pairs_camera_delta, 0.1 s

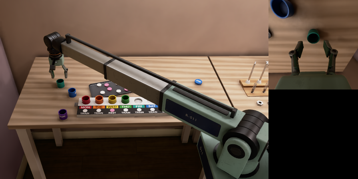R -424 -79 1514, -3 77 64, -100 2 -6, 61. Base. Camera 1842, 3 -77 -64

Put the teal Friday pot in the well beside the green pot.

position x=+1 y=-2 z=+3 | base forward=+0 left=+0 turn_left=+0.0
